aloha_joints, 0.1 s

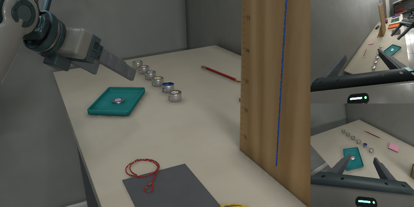R joints 19 32 -8 129 -132 81 1, 612 -211 911, 66 46 -60, 58 -82 0, 92. L joints 113 -16 121 105 122 115 -149, 698 239 1096, 54 -78 -32, -84 -49 -24, 128. Torso joints 665. Camera 464 -948 1140, 29 88 -39, 94 -34 -7
[1.974, -0.274, 2.113, 1.829, 2.131, 2.015, -2.608, 1.00, 0.334, 0.561, -0.142, 2.255, -2.300, 1.413, 0.020, 0.72, 0.665]

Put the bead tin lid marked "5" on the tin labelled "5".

[1.975, -0.274, 2.112, 1.829, 2.130, 2.016, -2.607, 1.00, 0.407, 0.454, -0.301, 2.219, -2.487, 1.530, 0.120, 0.72, 0.664]
